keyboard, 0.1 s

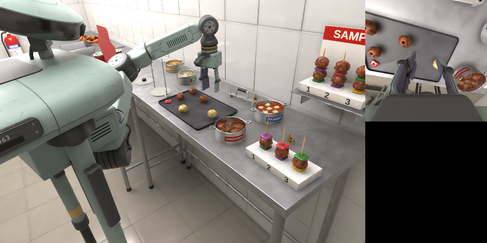R 78 426 964, 0 100 0, 73 0 -68, 47. Base. Camera 536, -5 52 85, 100 10 0

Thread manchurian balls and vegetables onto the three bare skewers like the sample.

> a8 f9 w17 q1
